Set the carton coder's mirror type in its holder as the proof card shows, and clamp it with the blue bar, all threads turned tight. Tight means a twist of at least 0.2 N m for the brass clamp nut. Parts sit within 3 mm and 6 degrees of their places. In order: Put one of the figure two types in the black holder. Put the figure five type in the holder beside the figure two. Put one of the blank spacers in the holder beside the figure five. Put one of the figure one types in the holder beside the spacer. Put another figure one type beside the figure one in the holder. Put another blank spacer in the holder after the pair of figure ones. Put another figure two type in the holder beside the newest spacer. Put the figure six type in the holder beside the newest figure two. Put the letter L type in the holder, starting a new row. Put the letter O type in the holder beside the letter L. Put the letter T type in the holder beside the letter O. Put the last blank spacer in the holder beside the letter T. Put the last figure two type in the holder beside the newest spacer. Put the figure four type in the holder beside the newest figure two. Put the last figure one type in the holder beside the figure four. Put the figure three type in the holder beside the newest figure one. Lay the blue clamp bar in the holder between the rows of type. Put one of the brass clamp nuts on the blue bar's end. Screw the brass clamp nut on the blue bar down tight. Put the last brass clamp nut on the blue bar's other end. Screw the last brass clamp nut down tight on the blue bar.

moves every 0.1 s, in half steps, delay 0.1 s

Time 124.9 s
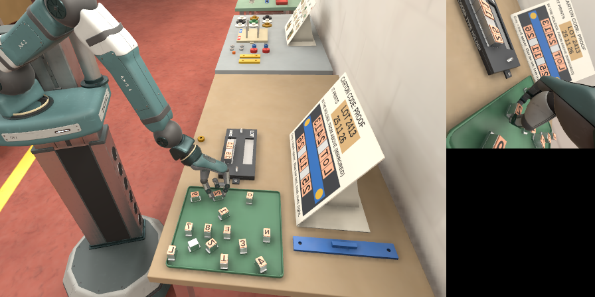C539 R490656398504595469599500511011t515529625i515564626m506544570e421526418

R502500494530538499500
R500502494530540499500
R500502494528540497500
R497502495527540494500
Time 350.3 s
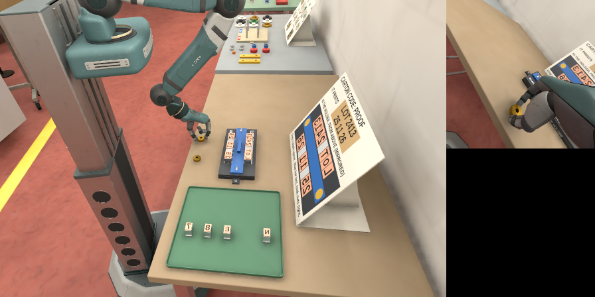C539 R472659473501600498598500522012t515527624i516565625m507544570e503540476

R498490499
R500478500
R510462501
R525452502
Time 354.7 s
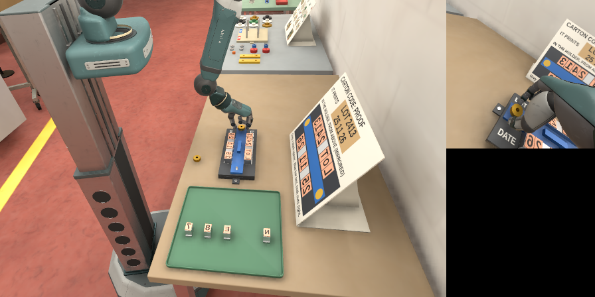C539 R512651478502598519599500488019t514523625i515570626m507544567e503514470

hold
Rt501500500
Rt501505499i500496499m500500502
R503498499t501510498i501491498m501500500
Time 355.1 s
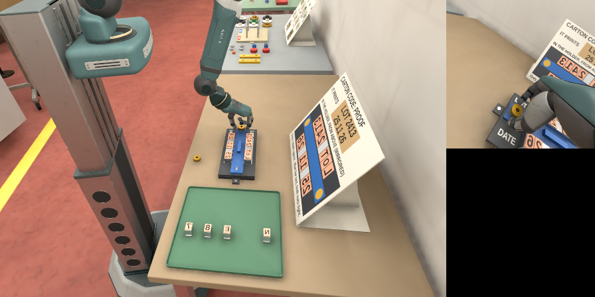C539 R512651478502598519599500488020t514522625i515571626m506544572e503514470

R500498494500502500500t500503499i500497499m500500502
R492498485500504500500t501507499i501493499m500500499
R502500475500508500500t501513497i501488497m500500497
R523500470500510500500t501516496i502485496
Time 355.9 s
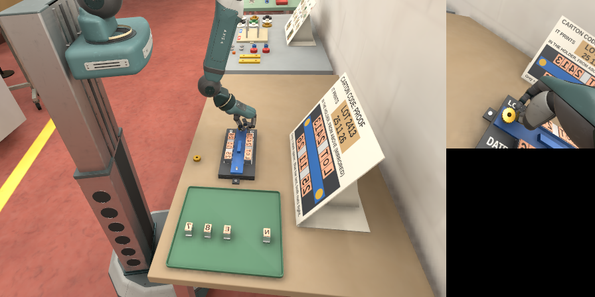C539 R517651476503598519599500486000t506543619i517556622m507544569e503513469

R439500501500498500500t503486503
R456500441503516499500t501496500m500500502
R499500426503522499500t501501500m500500502
R547502452500516500500t500502500
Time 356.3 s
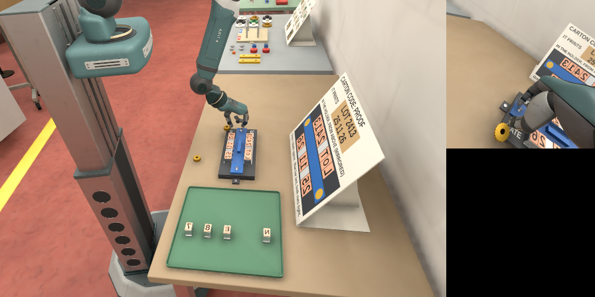C539 R507651478502598519599500488018t515523625i515568625m507544573e503515471

R561502506499500502500m500500501
R542500558500484500500
R500498570500478500500
R455498546500484500500
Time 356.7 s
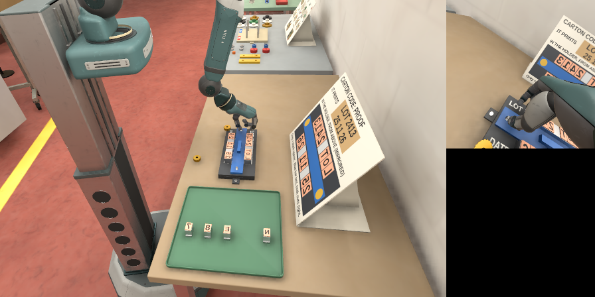C539 R516651477502598519599500486016t515525625i515568625m507544574e503513469

R440498497500498500500
R456500443500516500500
R499502428500522500500
R545502452500516500500
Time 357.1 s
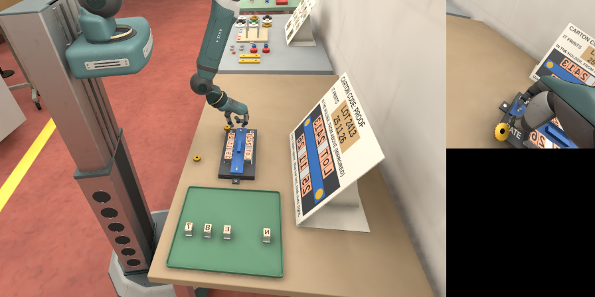C539 R508651478502598519599500488016t515525625i515568625m507544574e503515471

R562500504500500500500
R544500559500484500500
R501500572500478500500
R455498548500484500500
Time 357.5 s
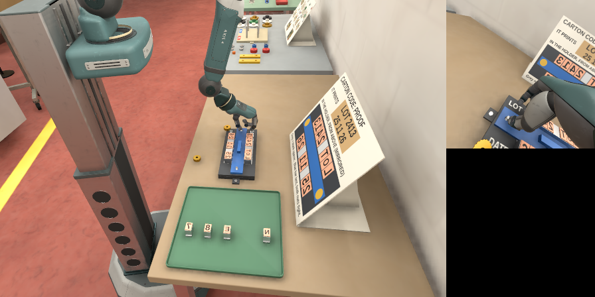C539 R517651477502598519599500487016t515525625i515568625m507544574e503513469

R438500496500498500500
R456500441500516500500
R499500428500522500500
R545500452500516500500
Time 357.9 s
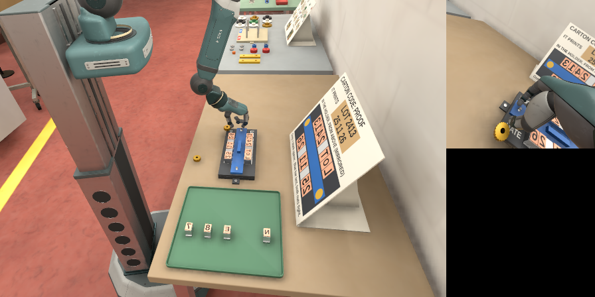C539 R508651478502598518599500489016t515525625i515568625m507544574e503515471

R560502503500502500500
R543500556500486500500
R501500572500478500500
R455500548500482500500
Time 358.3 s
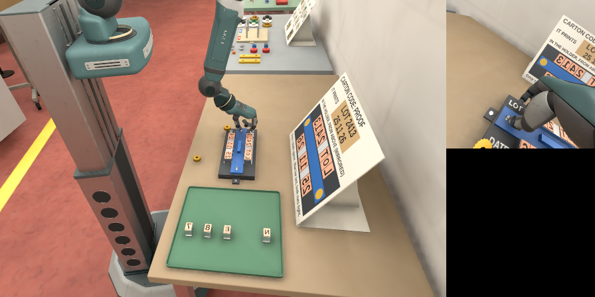C539 R516651477502598519599500486016t515525625i515568625m507544574e503513469

R438500496500498500500
R456500443501516498500
R492500436501520498500
R522502471
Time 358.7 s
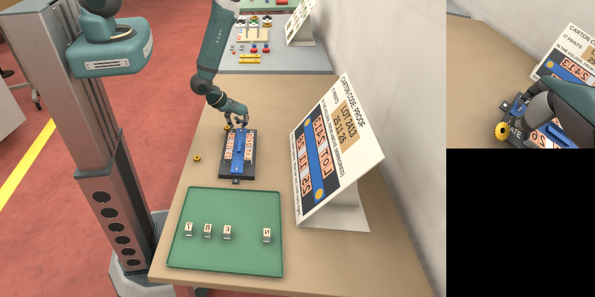C539 R508651478502598519599500489016t515525625i515568625m507544574e503516471

R531500502500500500500
R518500508
hold
hold
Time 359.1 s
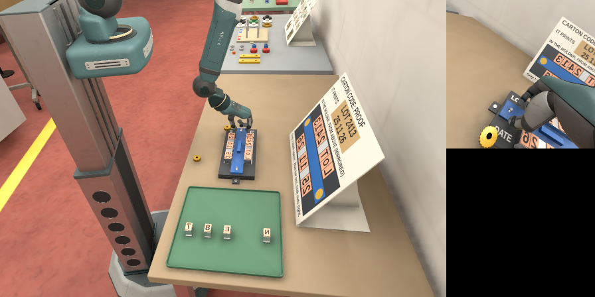C539 R512651475503598519599500485016t515525625i515568625m507544574e504515468

hold
hold
R499488502497496501500t500495500i500505500
R495480503494490500500
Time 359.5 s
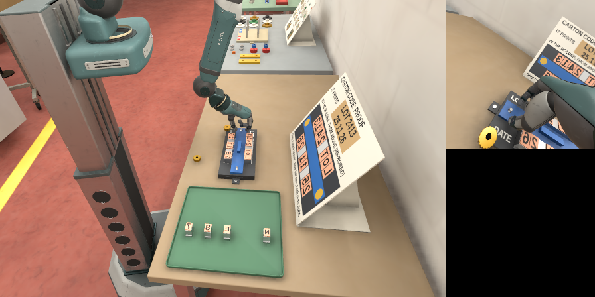C539 R512651475503598519599500485016t515525625i515568625m507544574e504515468

R489482507489480496500
R485492512483472494500i500502500
R485500514481468494500
R483502513480468496500
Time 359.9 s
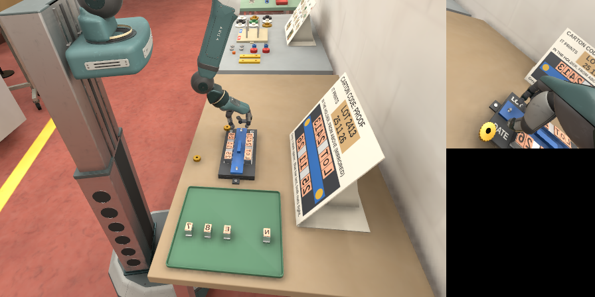C539 R510648476503599511600497498023t515520625i515573625m507544574e503512470

R483500513480468496500
R483500513479468493500
R483502513480468491500
R483502513479468493500
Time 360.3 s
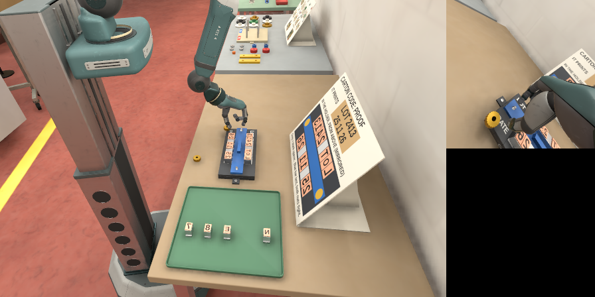C539 R507648478506600497598494521024t515520625i515574625m507544574e502513474

R481502513479468493500
R481502513479468493500
R481502513481468494500
R483500513482470492500
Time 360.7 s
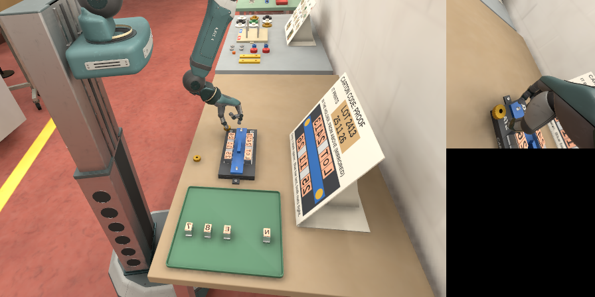C539 R503649480514598485590494544024t515520625i515574625m507544574e502515478

R481502513480468491500
R482502511480468491500
R482502511482470492500
R484502510484472492500
